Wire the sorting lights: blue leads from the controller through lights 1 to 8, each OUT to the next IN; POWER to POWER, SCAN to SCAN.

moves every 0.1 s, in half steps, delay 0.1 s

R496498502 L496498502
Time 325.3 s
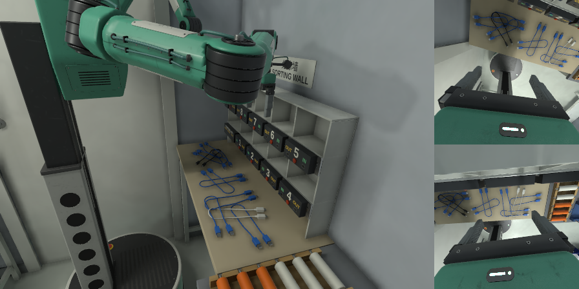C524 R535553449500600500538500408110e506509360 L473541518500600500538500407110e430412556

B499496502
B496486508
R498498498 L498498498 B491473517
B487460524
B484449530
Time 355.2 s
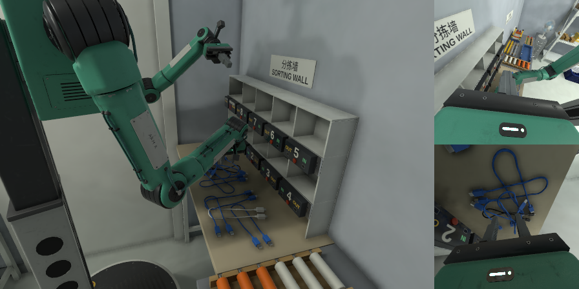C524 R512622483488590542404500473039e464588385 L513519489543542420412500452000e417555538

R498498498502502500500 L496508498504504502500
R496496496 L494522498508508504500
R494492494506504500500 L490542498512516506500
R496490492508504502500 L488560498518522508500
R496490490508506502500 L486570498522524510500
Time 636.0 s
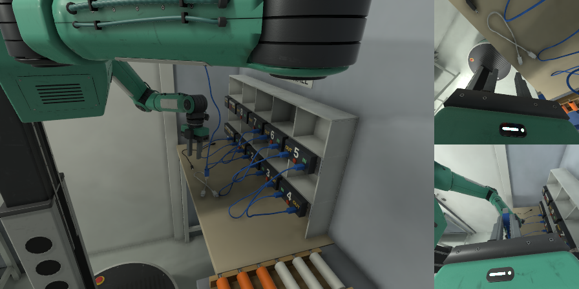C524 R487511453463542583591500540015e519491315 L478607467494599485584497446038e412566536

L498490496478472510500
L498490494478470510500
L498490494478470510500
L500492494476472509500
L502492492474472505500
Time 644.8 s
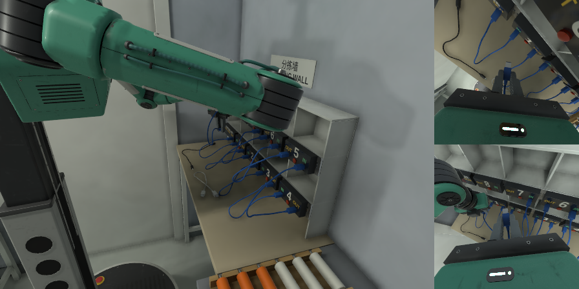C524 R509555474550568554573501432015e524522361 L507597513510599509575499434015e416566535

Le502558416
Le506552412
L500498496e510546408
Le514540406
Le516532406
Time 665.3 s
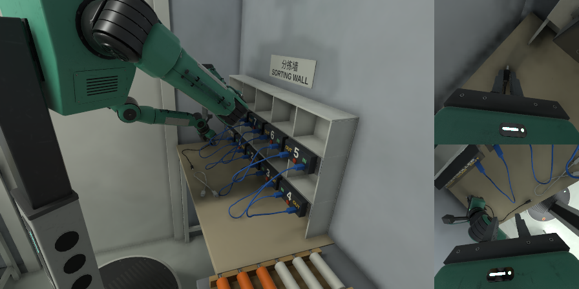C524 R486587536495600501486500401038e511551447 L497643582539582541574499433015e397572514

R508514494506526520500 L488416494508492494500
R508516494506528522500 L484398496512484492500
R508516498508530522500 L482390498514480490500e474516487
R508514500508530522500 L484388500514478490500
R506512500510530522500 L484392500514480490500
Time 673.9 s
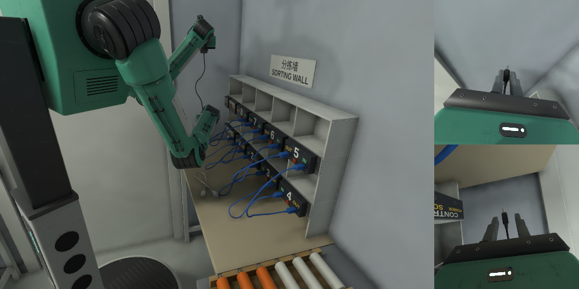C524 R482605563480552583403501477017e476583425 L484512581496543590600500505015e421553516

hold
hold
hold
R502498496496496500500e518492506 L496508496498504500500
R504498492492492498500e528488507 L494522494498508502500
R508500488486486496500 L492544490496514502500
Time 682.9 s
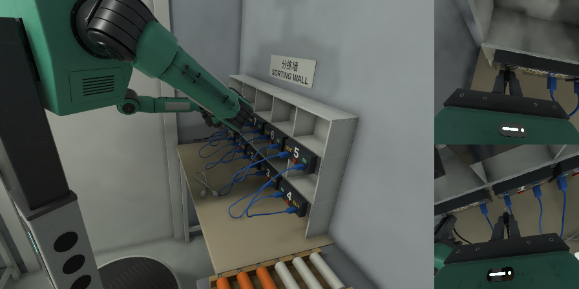C524 R511610531541591507515501401012e516552439 L513621574563576518528499404012e396565526

hold
L530504511
L532504511
hold
hold
L532504511
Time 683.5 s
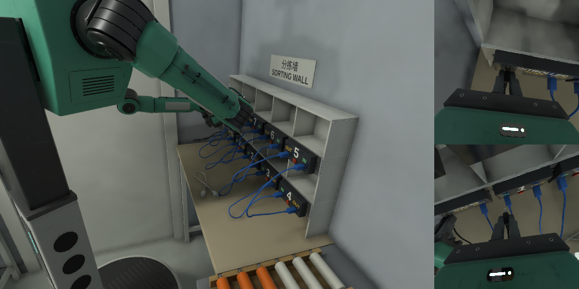C524 R511610531541591507515501401012e516552439 L513621574563576517528498404012e397565526

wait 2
L522502508
L514500506
L504498502
L498496498
L496496498
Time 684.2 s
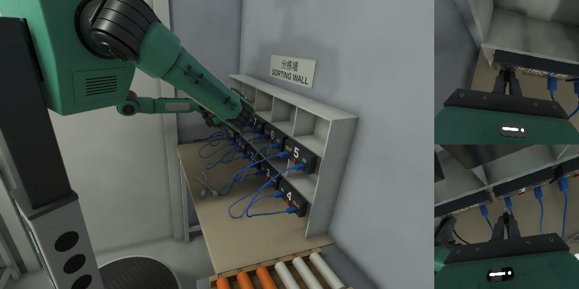C524 R513611532540591506514500401012e517552438 L513621574564575518528499404012e394567526

hold
L498496498
hold
L498496498500500500514
L496496498
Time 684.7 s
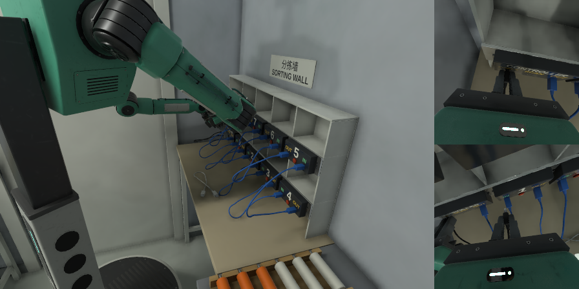C524 R512611531540591506515501401012e517552438 L513621574564574519529499404013e393568525

hold
hold
L498496498
L496486498
R498496498 L488474496
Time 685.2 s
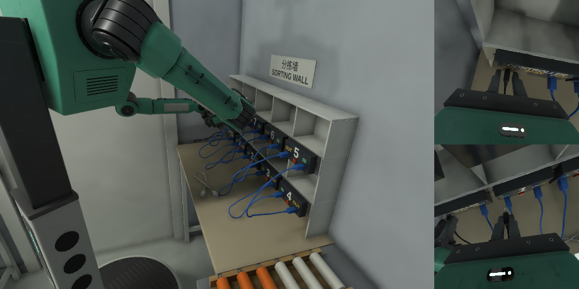C524 R512611531540591506515501401012e517552438 L513620574564574519529499404026e392568525

R498494498 L472466491e466508511
R498492498 L452462485
R498492500 L426468482
R498492500 L405476476
R498490498 L395482474
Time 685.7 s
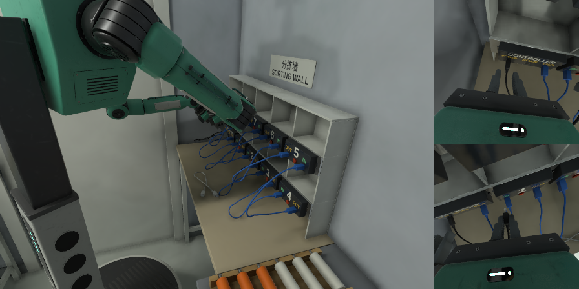C524 R512610531540591506515501401012e517552438 L498612571564574519529499404026e375574527

R498488498 L397484472
R500484498e506488506 L397488472
R500478498 L397492474
R500472502 L395492474
R496468508 L401494468498502500500
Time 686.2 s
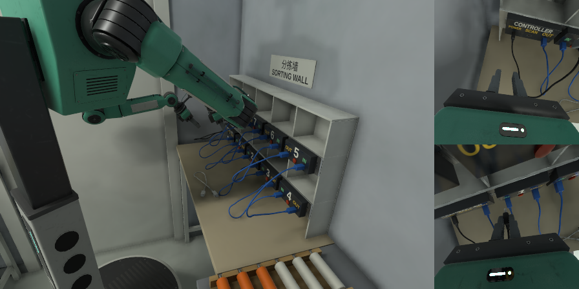C524 R512605532540591506515501401012e518549439 L471609564565574519529499404026e347578524

R487458530500498496500 L429500449498512500500
R475448557500494492500 L466504429500522500500
R470444577502492490500 L500506416500528500500
R468448585504492490500e460462581 L520508412500528502500
R468452587504492490500 L532506411500530502500
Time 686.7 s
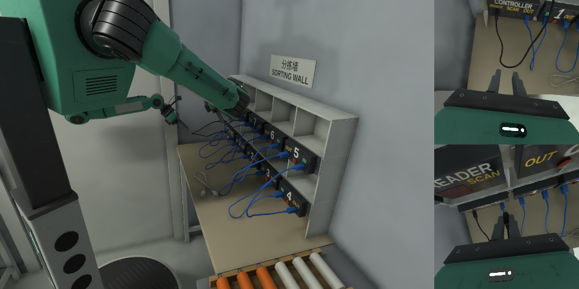C524 R506593547546588509519500402012e512543453 L463610547567574507511499401026e336577522

R466452589504490488500 L536506407500530502500
R466454593504490488500 L536506407500530502500
R474456589504490490500 L534506407498530502500
R494466574504492492500 L534506411500528502500
R515480556 L534504417500526502500
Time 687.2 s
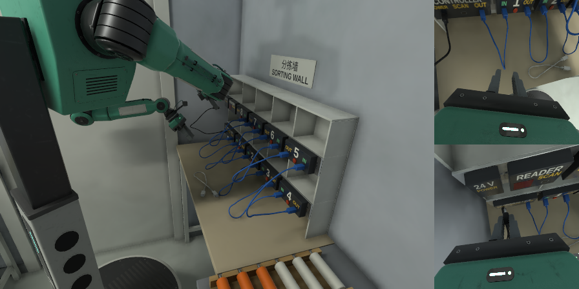C524 R499583570553584515527500404012e497533472 L472612523565575489485499401026e344579521

R525492529502498498500 L527504439500520502500
R522498510 L517500462500512500500
R514500500 L508500480500506500500
L502498488
hold
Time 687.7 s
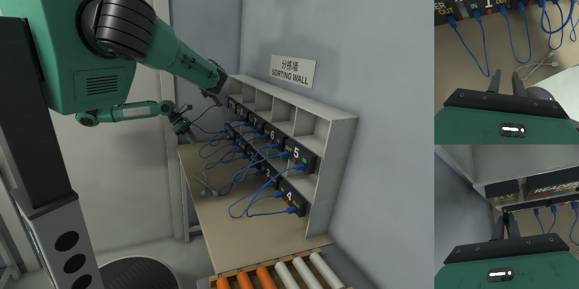C524 R504582575553583516528500404012e495530475 L476613514563576483474499403026e349579521

hold
hold
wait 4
R502496496
R502496494
hold
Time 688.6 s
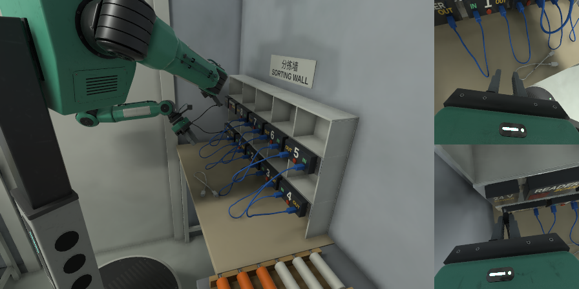C524 R504582575553583516528500404012e495530475 L476613514563576482474499403026e349579521

R500498496
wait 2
R506498496
R512500496500498498500
R518500498e504492502
R516498500e502490504
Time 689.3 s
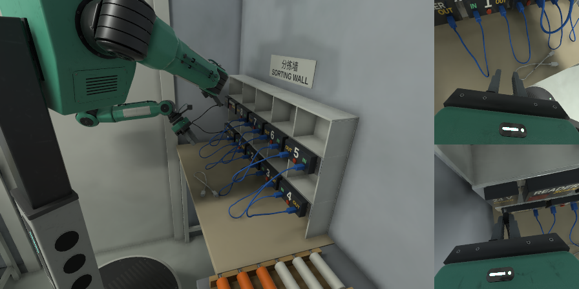C524 R506582575554583516529500404012e496530474 L476613514563576482474499403026e349579521

R516496502e498492504
R512498500e496496504
Re496496504
hold
hold
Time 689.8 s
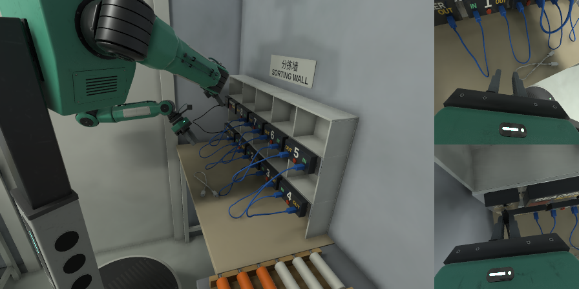C524 R508582575553583516529500404012e496529475 L476613514563576483474499403026e349580521

hold
R516500502
R524500503
R530502505
R532504505 L502500498
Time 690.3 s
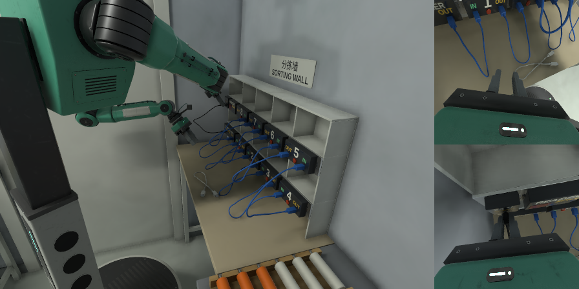C524 R509582576553583515529500404012e496528475 L476613514563576483474499403026e349580521

R532504505
hold
hold
R522504504
R514502500
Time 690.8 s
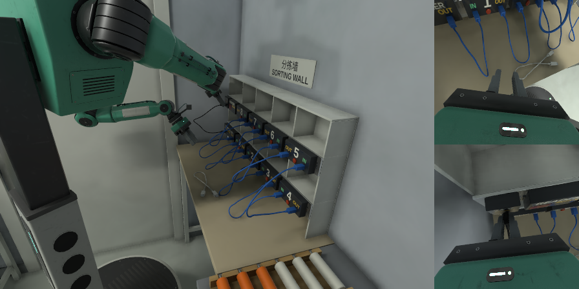C524 R509582576552584515529499404012e495528476 L476613514563576483474499403026e350580521

R504500498
R498498494
R496498494
hold
hold
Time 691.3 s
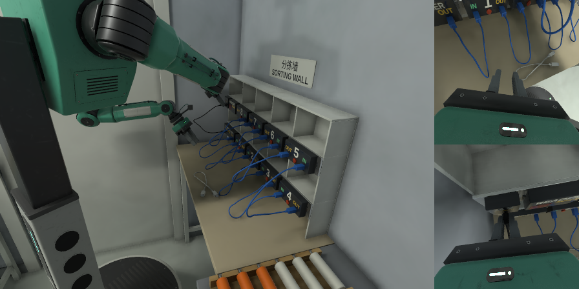C524 R509582576554583516529500404012e497529475 L477613514563576482474499403026e349580521

hold
R498498494500500500514
hold
hold
hold
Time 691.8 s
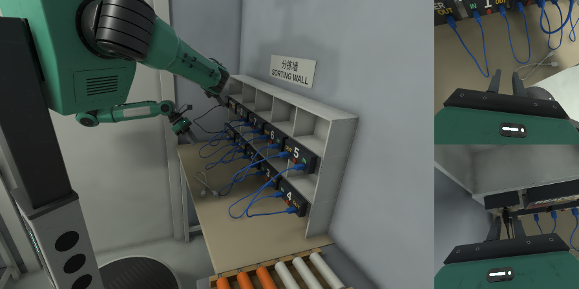C524 R509582575554582516529500404026e497529474 L476613514563576483474499403026e349580521

R500496498 L502498496500502500500
R498486498 L504496486500506500500
R496476494500502500512 L505494472500510500500
R496466478500504504500 L513490450502518502500
R497464458500508508500 L519486430502526504500
